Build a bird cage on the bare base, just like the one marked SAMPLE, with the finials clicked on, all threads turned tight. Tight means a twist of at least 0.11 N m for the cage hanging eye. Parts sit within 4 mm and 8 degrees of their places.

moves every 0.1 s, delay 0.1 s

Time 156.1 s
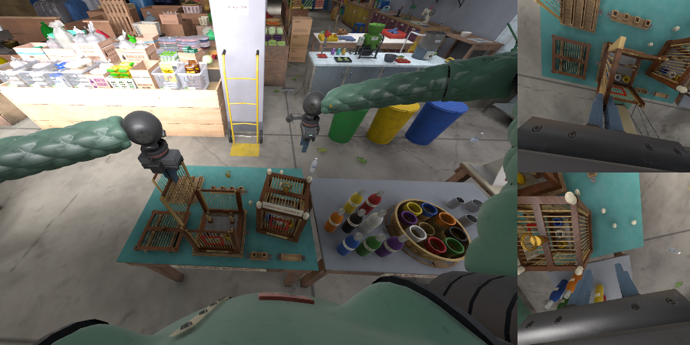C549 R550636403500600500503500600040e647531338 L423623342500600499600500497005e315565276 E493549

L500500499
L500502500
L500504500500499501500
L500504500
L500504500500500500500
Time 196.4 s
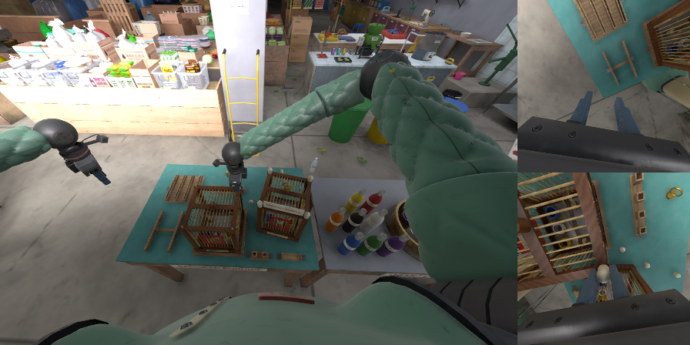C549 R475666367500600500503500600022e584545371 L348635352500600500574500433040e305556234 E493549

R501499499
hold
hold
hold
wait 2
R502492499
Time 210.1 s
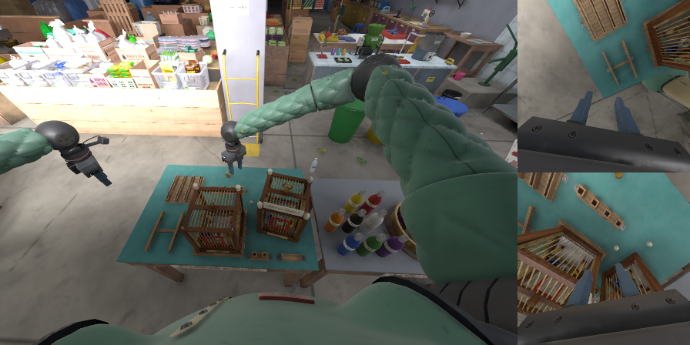C549 R473664391501599489570507571042e581548371 L348636352500600500574500433040e305556234 E493549

R557514525497524496500
R553517524497522496500e520512496
R550525522497521495500e514519496
R540534518498517496500e505526498
R534547514498514496500e498534499
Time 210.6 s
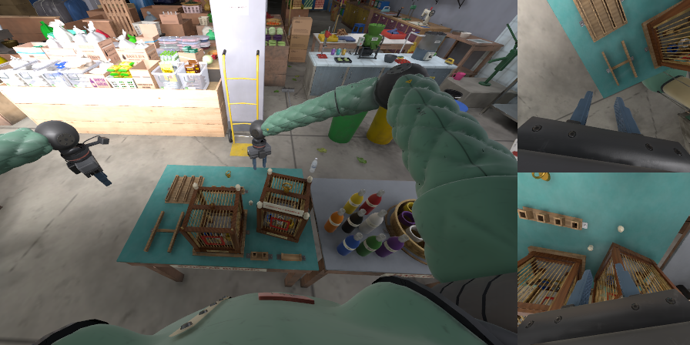C549 R501674405502598482594504535042e598553368 L348636352500600500574500433040e305556234 E493549

R525553510499510497500e489539501
R518558506499507498500e485543500
R511557504500505499500e480544500
R508559502e477546499
R505554500501501500500e477544498
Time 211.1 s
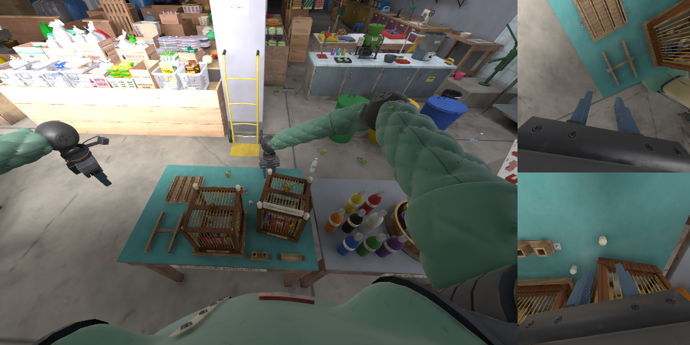C549 R514704411503597478599500516042e596572367 L348637352500600500574500433040e305556234 E493549

R502540499501501500500
R500523500
R501510499
hold
hold
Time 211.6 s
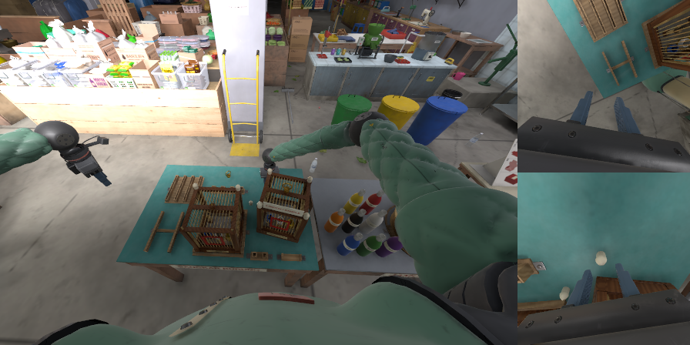C549 R515723412503598478599500515042e591585365 L348636352500600500574500433040e305556234 E493549

hold
R499506498
R498514497499500500500
R499519497
R500520499
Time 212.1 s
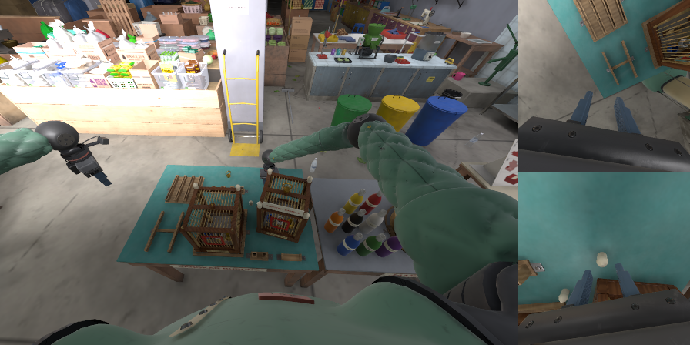C549 R515726411503597478599500515042e589587365 L348636352500600500574500433040e305556234 E493549

R501519499
R501515499
R501507499
hold
hold
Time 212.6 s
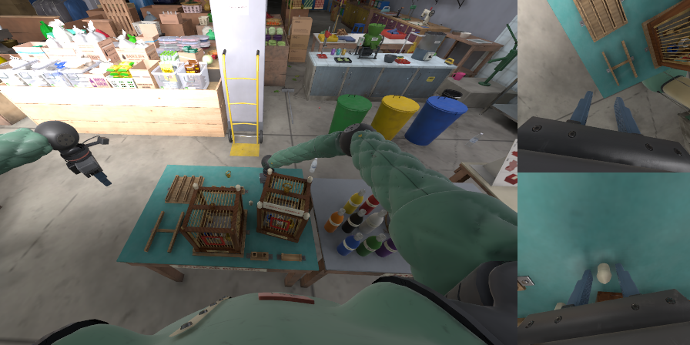C549 R514735411503597477599500515042e585595364 L348636352500600500574500433040e305556234 E493549

hold
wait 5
R502498500500500500460
R502498500500500500460
R501499499500500500460
hold
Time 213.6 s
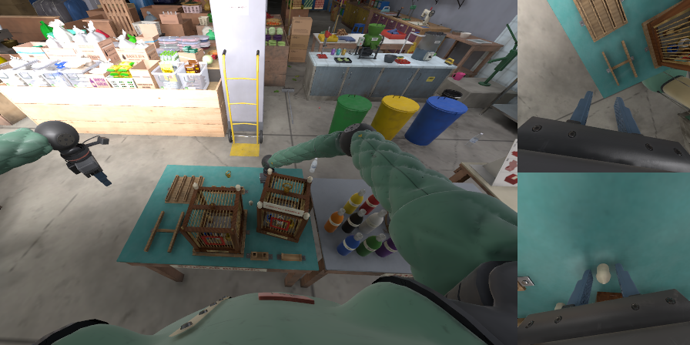C549 R515735411503597477599500515041e585594364 L348636352500600500574500433040e305556234 E493549

R501499499500500500477
hold
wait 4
R501493499
R500482499
R498466499
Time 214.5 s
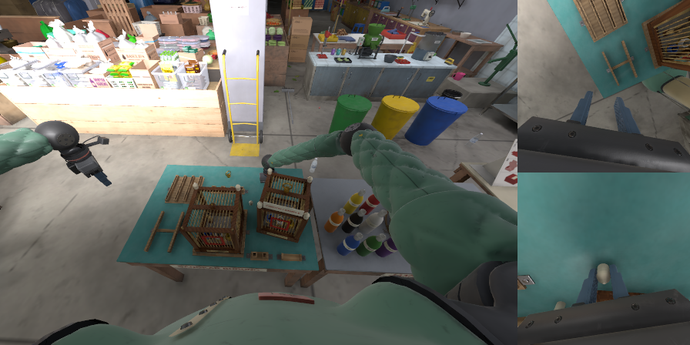C549 R515733411504597477599500515022e586594364 L348636352500600500574500433040e305556234 E493549

R495451497500499501500e506470507
R490442496500498501500
R484438495500497500500
R476441492500495500500
R470445491500494500500
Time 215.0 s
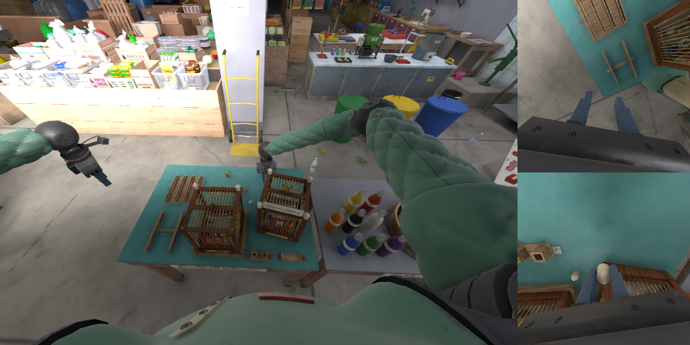C549 R509706410504598479598500518022e592575367 L348636352500600500574500433040e305556234 E493549

R465449488500492500500
R461452485500491500500
R458457482500491500500e471479507
R456460478501489501500e468481507
R455463473501488501500e466483506
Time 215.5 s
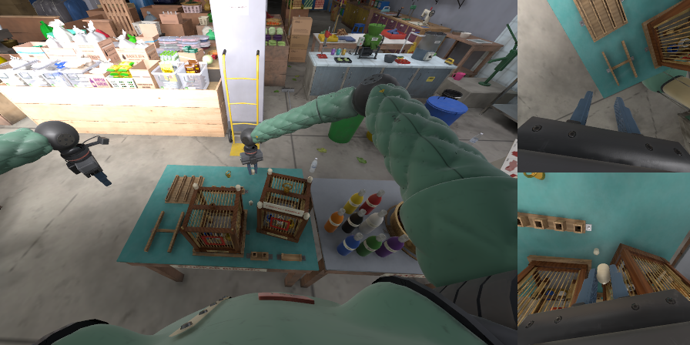C549 R488681402507598480594500534022e585559370 L348636352500600500574500433040e305556234 E493549

R458468469500487500500
R458470464500485500500
R463476459500485500500
R470479455500485500500
R477482451500484500500
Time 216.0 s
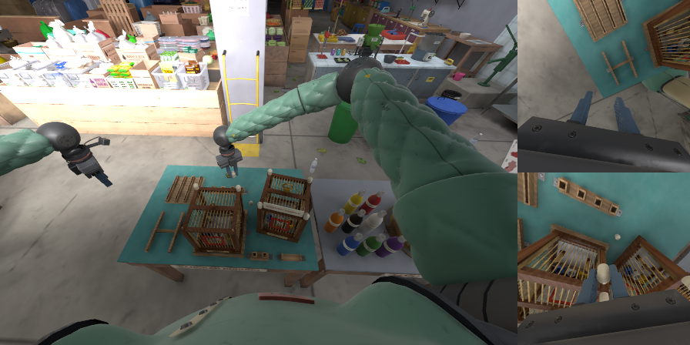C549 R466666383511598484582500557022e570549373 L349637352500600500574500433040e306556235 E493549

R484483444500483500500e475489500
R493484441500484500500
R501487439499484500500
R508488439499485499500
R514492439499486499500
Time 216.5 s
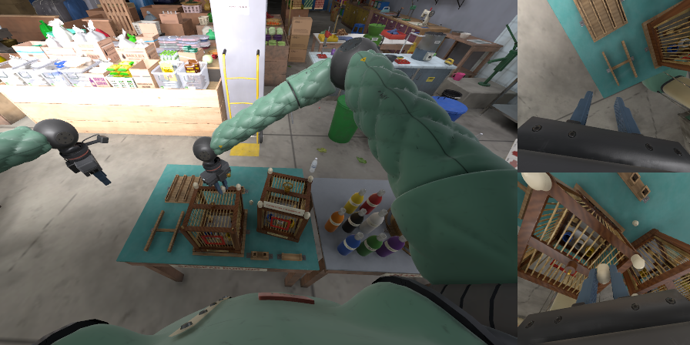C549 R460657356515598488563500578022e562539373 L349635352500600500574500433040e306556234 E493549

R519495439499486499500e490495500
R523499441499487499500e490499500
R525504445499489499500e492502501
R523510456498491499500
R515513472499495499500
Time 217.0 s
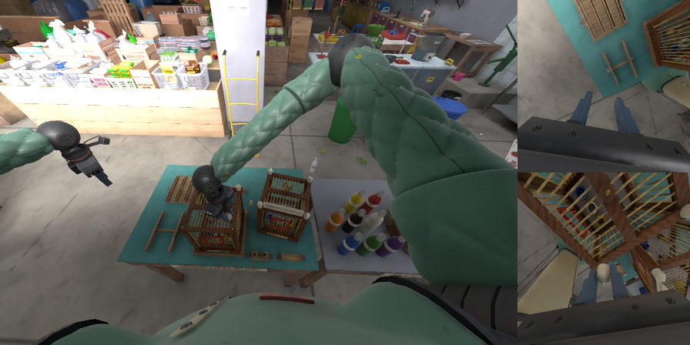C549 R472658322520598491540500592022e558538373 L349637352500600500574500433040e306556235 E493549

R509512486500498499500
R504505494500499500500
hold
R501499499
hold
R501500499
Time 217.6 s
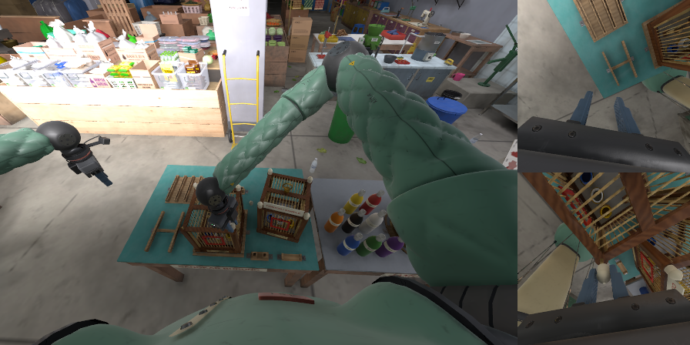C549 R475662317521597491537500593022e557541373 L349637352500600500574500433040e306556235 E493549

R501502498501500501500
R500504498501500502500
R501505499
R501505500
R501504499
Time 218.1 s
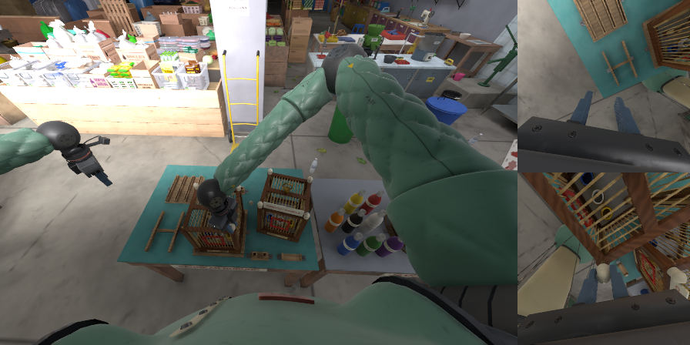C549 R474664317519598492537500593022e557543373 L349637352500600500574500433040e306556235 E493549

R501504498
R501505498
R501505499
R501505499
R501504499
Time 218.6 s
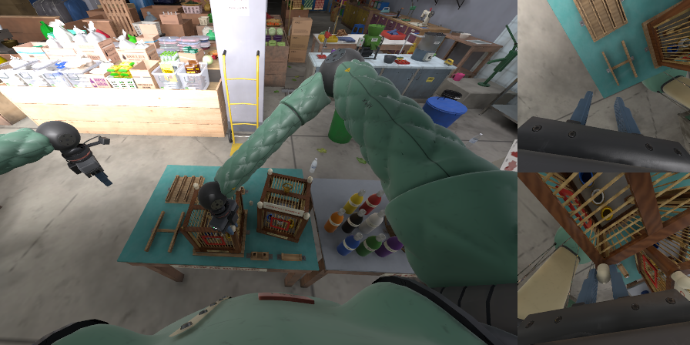C549 R474667317519598492537500593022e556545373 L349637352500600500574500433040e306556235 E493549

R501504499
R502506499
R502508500
R502510500
R501499499
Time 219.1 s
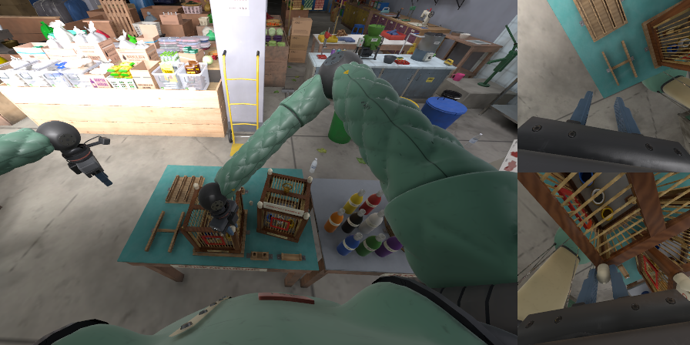C549 R474669317519598492537500593022e555546374 L349637352500600500574500433040e306556236 E493549

R502497499
hold
hold
hold
hold
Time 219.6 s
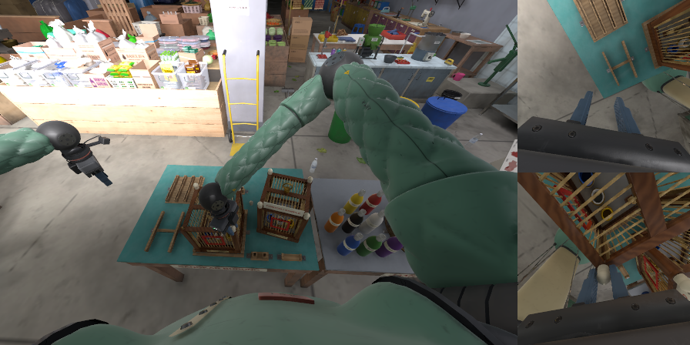C549 R474669316519598492537500593022e556546373 L349637352500600500574500433040e306556235 E493549

hold
hold
R501499500500500500520
hold
hold
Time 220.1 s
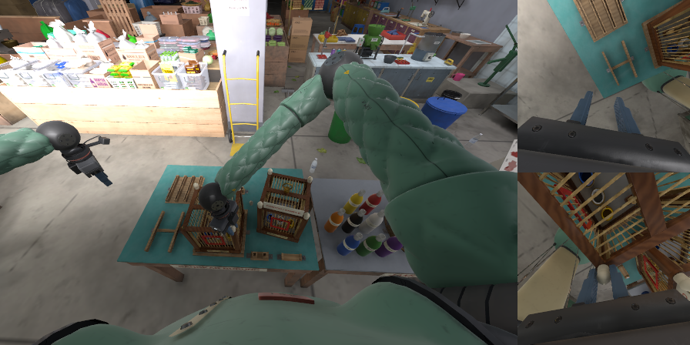C549 R474668317519598492537500593022e556546373 L349637352500600500574500433040e306556235 E493549

hold
hold
hold
R501495499
R501485499
R502476501
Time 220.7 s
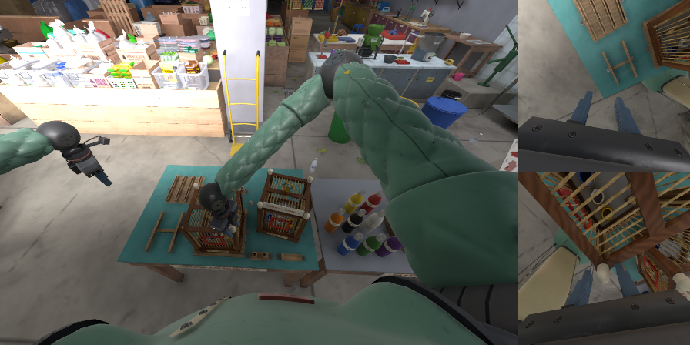C549 R474668317519598492537500593042e556546373 L349637352500600500574500433040e306556235 E493549

R504470506500500498500
R506470516499500496500
R509476534497500493500e511481498
R513484550496500490500e510486498
R515490558495500489500e508494499
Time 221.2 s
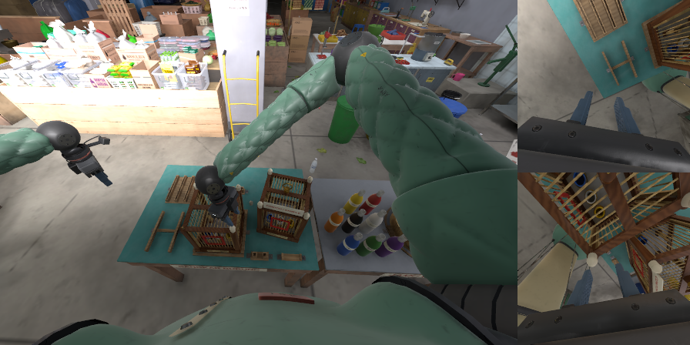C549 R476654325525596491537500593042e562535373 L349637352500600500574500433040e306556236 E493549

R515495560495500489500
R515498560496500488500
R515500558496500488500
R515500558496500488500
R514500555497499489500e481510502
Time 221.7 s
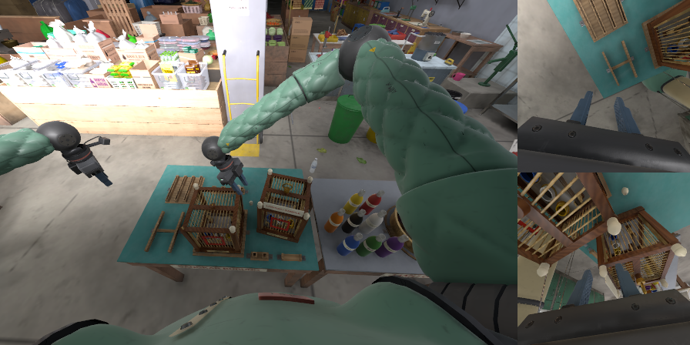C549 R483652358545587482537501593042e565534372 L349637352500600500574500433040e305556235 E493549

R512501548497499490500e480509501
R510508539498500492500
R507526525499500495500
R505542517500499497500
R504554509500499498500
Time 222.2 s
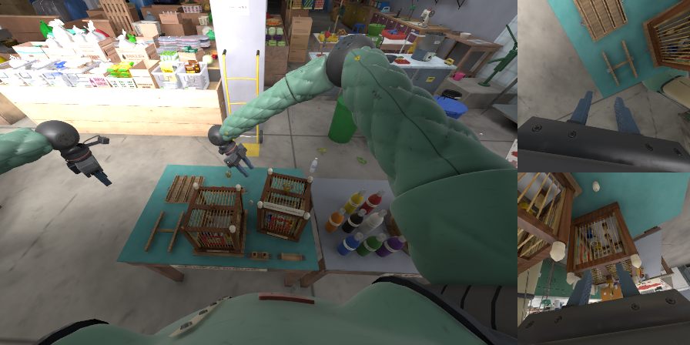C549 R489657382558578476537500593042e559539372 L349636352500600500574500433040e306556235 E493549

R503561505e473549500
R501562502
R501562499501499500500
R501563498
R500563498e490572489
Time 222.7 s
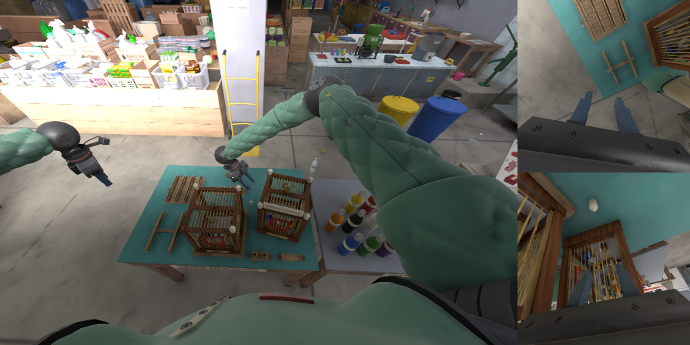C549 R489689385560576476537500593042e549563372 L349637352500600500574500433040e306556234 E493549

R500559498e499578485
R503557497e493567483
R501540498e485543486
R500525498e488531489
R500512498e493521492
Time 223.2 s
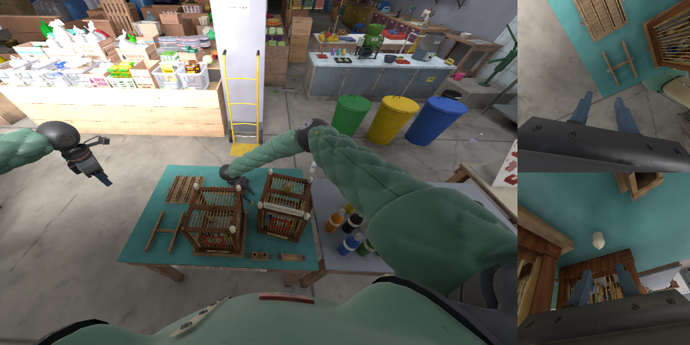C549 R489719385560576476537500593042e547593366 L349637352500600500574500433040e306556234 E493549

hold
hold
hold
R501506500
R501513500500501500500
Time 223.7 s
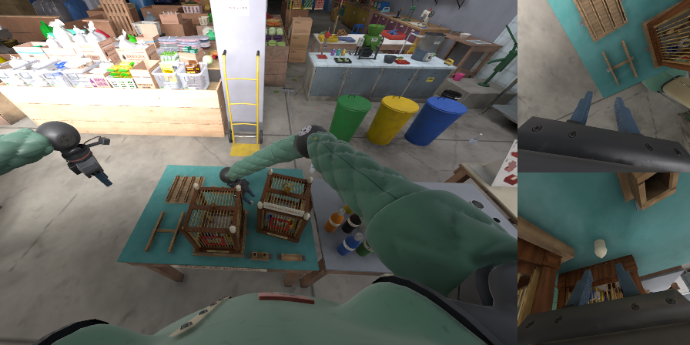C549 R489723385560577477536500593042e548597365 L349637352500600500574500433040e306556235 E493549

R501519499
R501521499
R501520498
R501514499
R501507499
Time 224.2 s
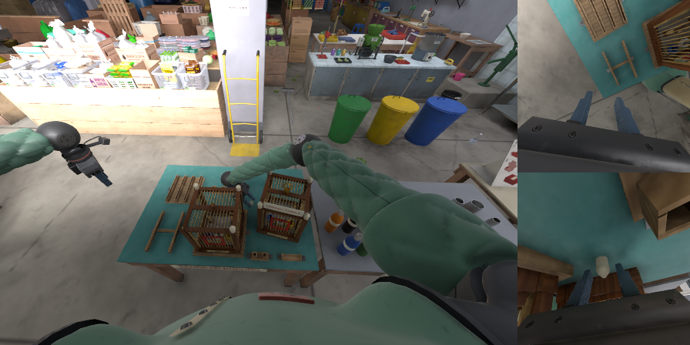C549 R489732385560576476537500593042e544605361 L349637352500600500574500433040e306556235 E493549

hold
hold
hold
R501499499500500501460
R501499499500500501460
R501498499500500500460
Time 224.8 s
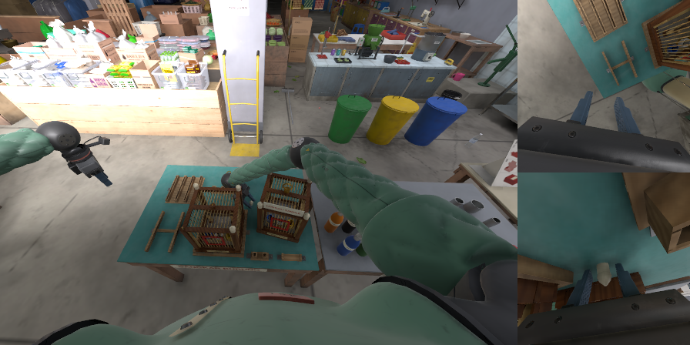C549 R489735385560577476537500593041e543606361 L349637352500600500574500433040e306556235 E493549

hold
hold
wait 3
R501497499
R501488500
R501477500
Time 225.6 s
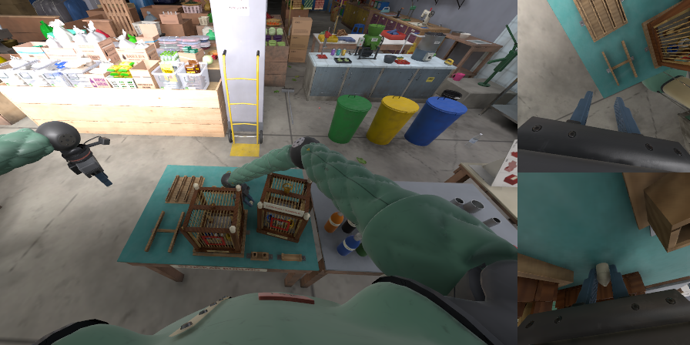C549 R489734385560577476537500593022e543606361 L349637352500600500574500433040e306556235 E493549

R502462503
R503450505
R503445505
R502446502
R501443500e508466509
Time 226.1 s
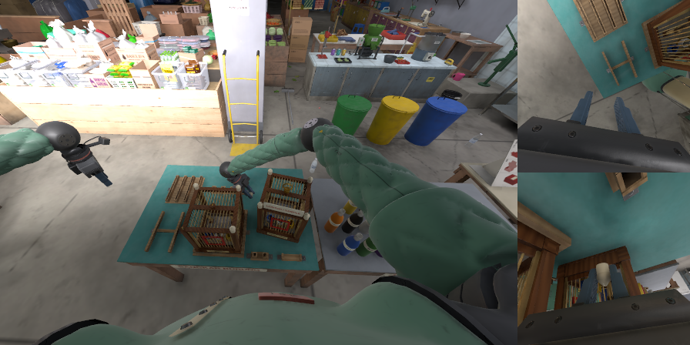C549 R490711387559577477537500593022e551591367 L349637352500600500574500433040e306556235 E493549

R501440499e506463509
R501437499
R500437498
R498439496500501500500
R497439494
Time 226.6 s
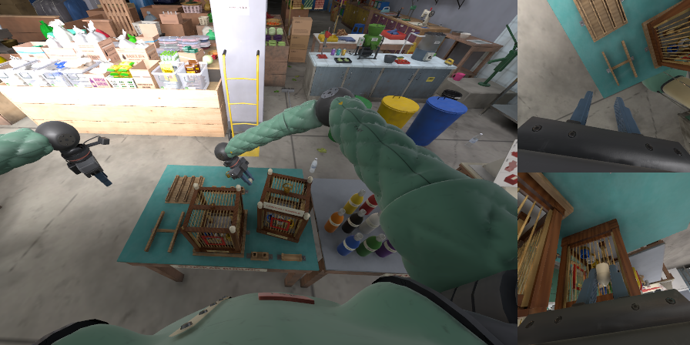C549 R489679387559577477537500593022e560569372 L349637352500600500574500433040e306556234 E493549

R493443489500502500500
R488449483500503500500
R482465476500505500500
R476481470500506500500
R468492462499508500500e473507500
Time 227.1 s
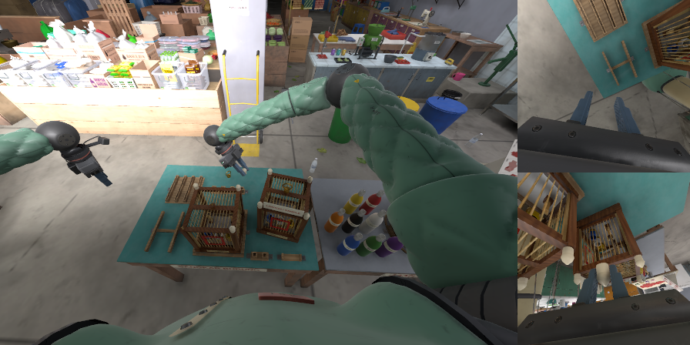C549 R482654378557578474542499591022e563553373 L348637352500600500574500433040e305556235 E493549

R463495457500509501500e469509499
R458495453500510501500e467511499 Le501500508
R459496454500510501500
R460498453500510501500
R458493454500510501500
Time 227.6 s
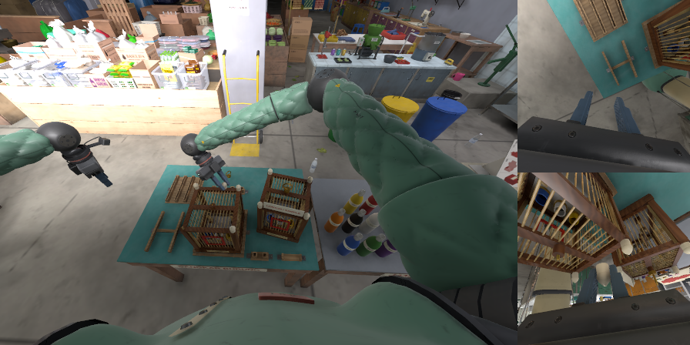C549 R461652355552578465557500582022e551556373 L349637352500600500574500433040e306556235 E493549

R459497454499510500500
R459499454499510500500
R459502454499511500500
R459504454499511500500
R462510458499509500500
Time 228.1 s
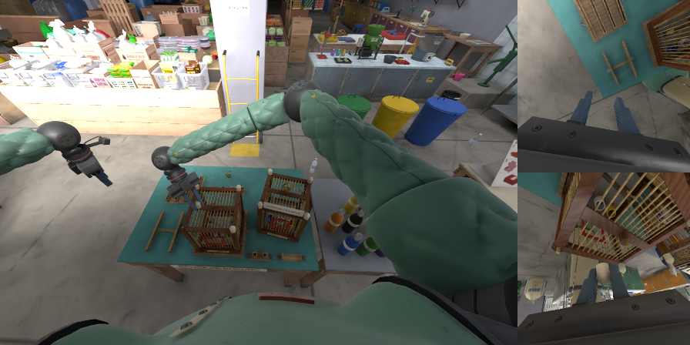C549 R438652330544577455572500570022e534563370 L349637352500600500574500433040e306556235 E493549

R466517462500508499500
R478519475500506500500
R491517487
R499510496
R502503499500500500500
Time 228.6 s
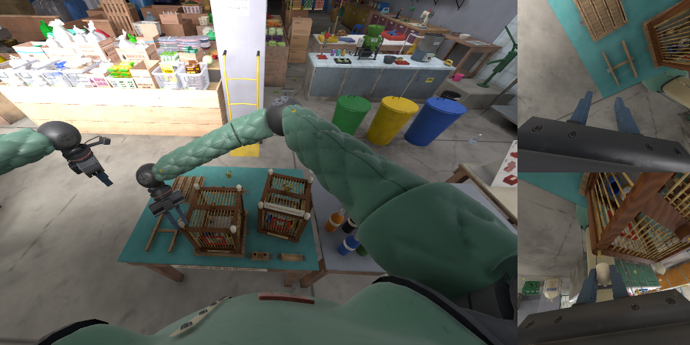C549 R426661317540577450578500562022e521573366 L350637352500600500574500433040e307556236 E493549

hold
hold
R500499499
R500501499
R500503500
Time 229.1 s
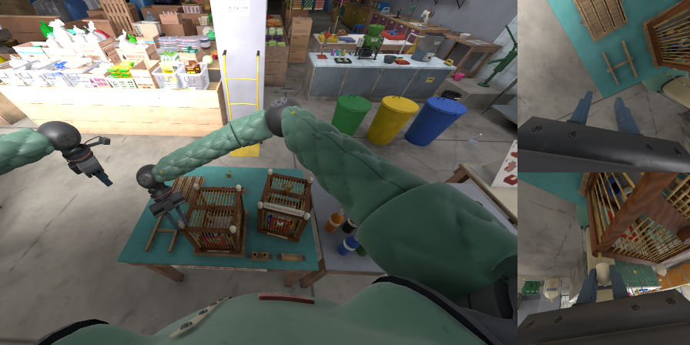C549 R426662317540577450578500562022e520573365 L349637352500600500574500433040e306556235 E493549

R501504500
R501504500
R502504499
R502504499
R501505499
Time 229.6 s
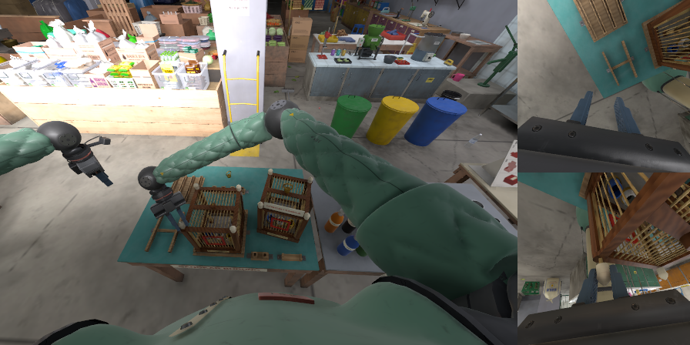C549 R426665317540577450578500562022e520575365 L349637352500600500574500433040e306556235 E493549

R501505498
R501505498
R501504499
R501504499
R501504499
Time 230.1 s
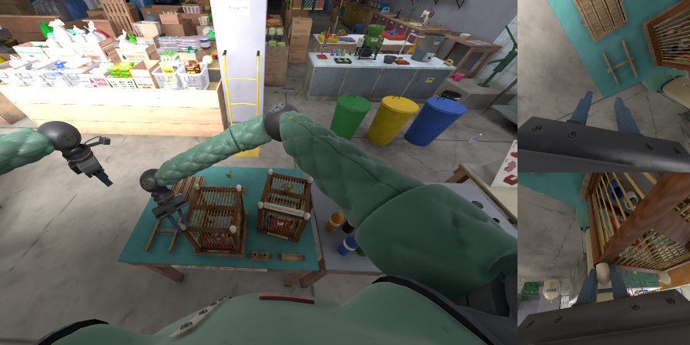C549 R425668317540577450578500562022e519577364 L349637352500600500574500433040e306556235 E493549

R502506499
R502509499
R501499499500500500500
R502498499
hold
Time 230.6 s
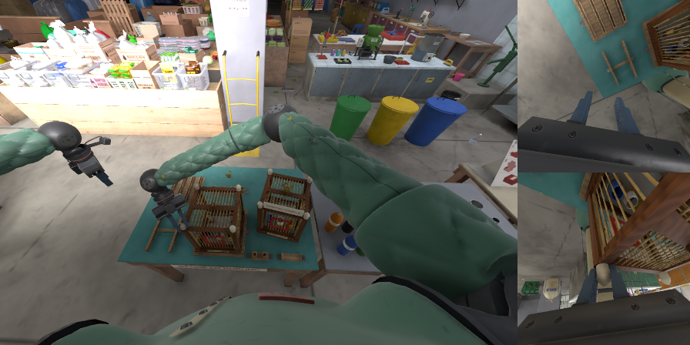C549 R425668318540576449578500562022e519578364 L349637353500600500574500433040e306556236 E493549

hold
hold
hold
hold
R501498499500500500520 L501498499500500500506
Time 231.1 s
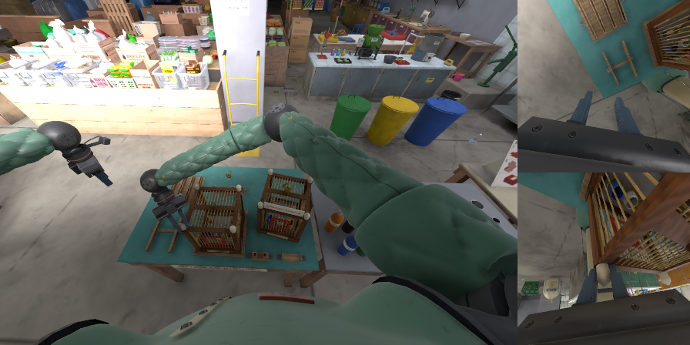C549 R425668317540576449578500562022e519577364 L349637352500600500574500433040e306556235 E493549

hold
hold
hold
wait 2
L502499499
R502491499 L508503504
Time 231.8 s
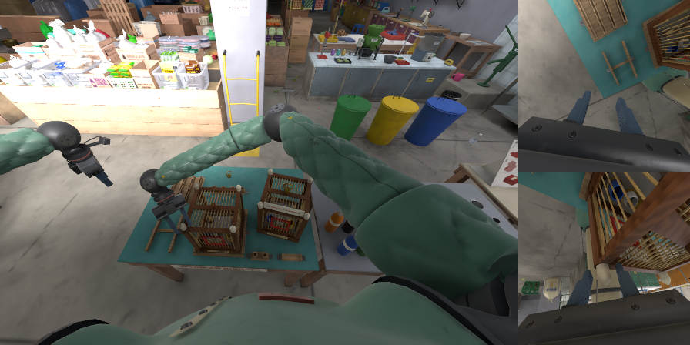C549 R425668317540576449578500562042e519577364 L349637352500600500574500433046e306556235 E493549

R502481499 L515508510
R505474501501500501500 L524515520
R510471503501500502500 L533523528500501500500
R523472510501498504500 L539527533
R538476516502496506500 L541528535e516512558
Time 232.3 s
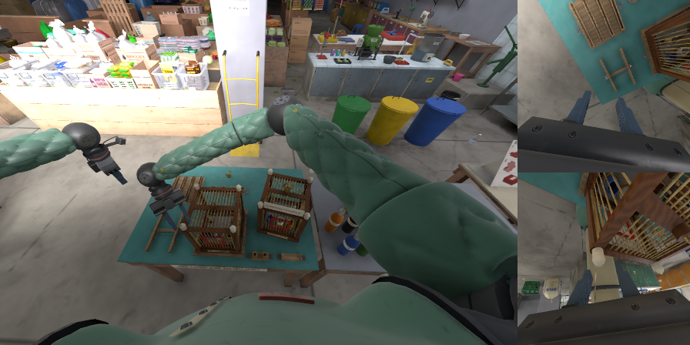C549 R427658318539577450578500562042e523571367 L359644361500600500574499433046e309559249 E493549

R549480521503495507500 L542528535501501501500
R551484521504495507500 L540526533
R553485522504494508500 L541528533501501500500
R553486523504494508500 L540529534501501500500
R553488523504494507500 L540529534e531520554
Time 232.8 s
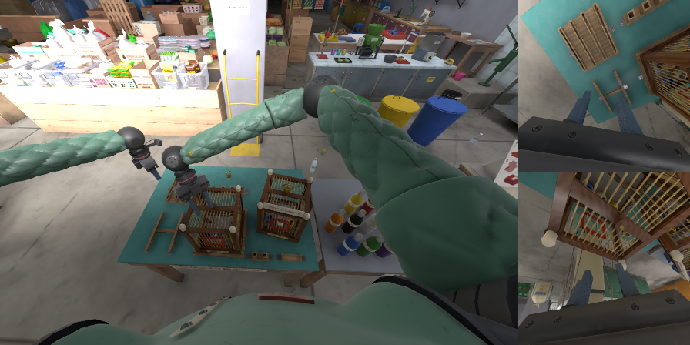C549 R451649328533585458572507569042e551559372 L379661380500600500573500432046e317567276 E493549

R553490523504493507500 L540529534500501500500e534520553
R552490523504493507500 L539527534e536521550
R553490523505494507500 L540528533501501500500e538523547
R553490523505494507500 L540528534501501500500e541524545
R555491523505493507500 L541529535501501500500e545526544
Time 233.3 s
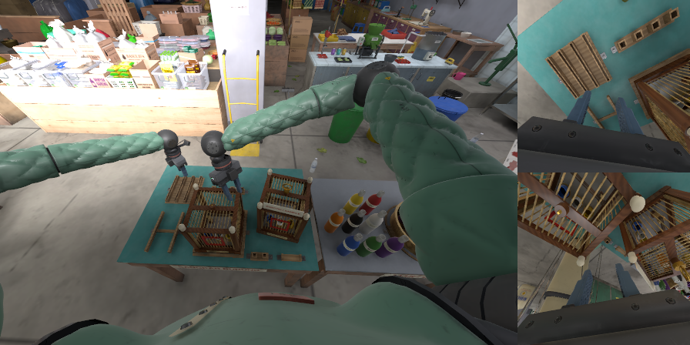C549 R476644340525591467563510577042e584551370 L398676397500600499572499430046e333576301 E493549

R555491523505493507500 L540529534501501500500e548526543
R553491523505493506500 L539528534
R552491523505493506500e554494476 L539528534501501500500
R553491523506493506500e555494472 L539529533
R553492523506493506500e554497469 L538529533501501500500
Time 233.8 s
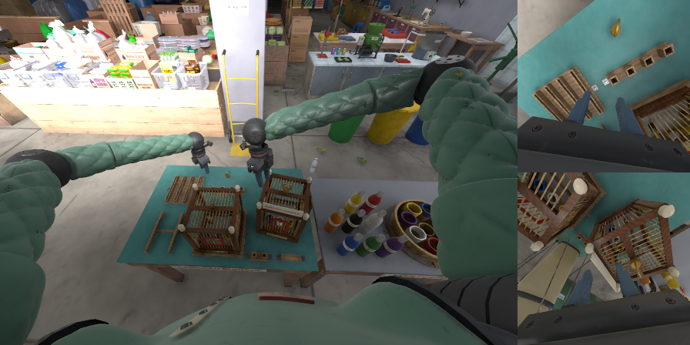C549 R507639355515597480549510586042e618545358 L421694418500600499570499429046e355588321 E493549

R554493523506493506500e553498466 L539531533
R554493524506493506500e550499464 L537531533501501501500
R552494523506493505500 L533530529
R550495522506493505500 L525525522501501500500
R548496522506493505500 L515520513
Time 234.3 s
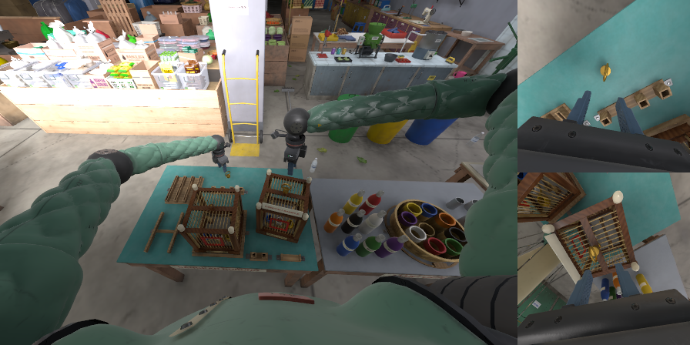C549 R535636369505600492536505593042e648543338 L440712436499600499569500428046e384601335 E493549

R536499516505495503500e524504475 L504509506
R522503510503497502500 L499502501
R509503505
R502501501501500500500
hold
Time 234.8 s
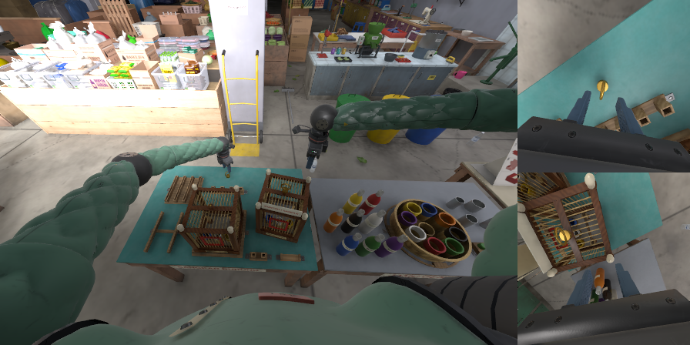C549 R552637378499600499528501596042e661545324 L443718441500600500569500428046e393606338 E493549

hold
hold
hold
hold
R496498497 L499498498
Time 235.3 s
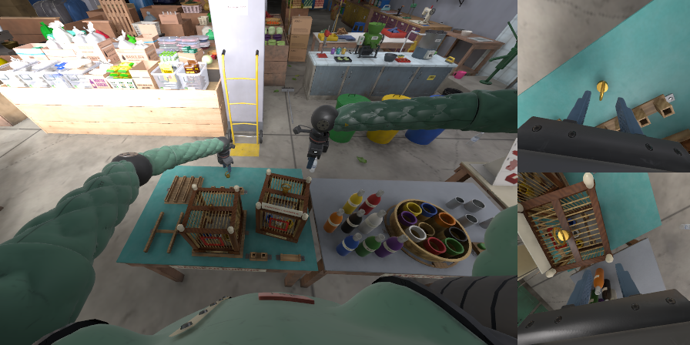C549 R552637378499600500528500596042e662545323 L444718441500600500569500427046e393606337 E493549

hold
hold
hold
hold
L498505499
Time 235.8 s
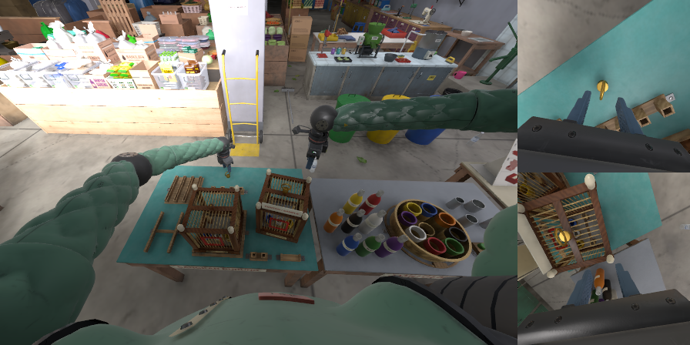C549 R552637377499600500528500596042e661545324 L444718441500600500569500428046e393606337 E493549

L497513500
L498519499
L498521499
L498524498e535518501
L499523498e537517502
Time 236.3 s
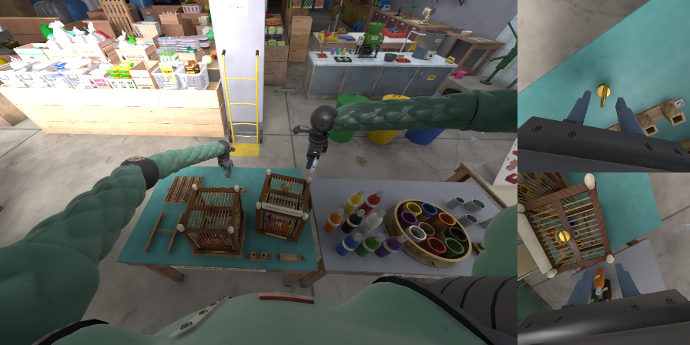C549 R552637377499600500528500596042e661545324 L443726441500600500569500428046e398611337 E493549

L499518499e537517500
L500513498e534516500
L499507497e528511500
hold
hold
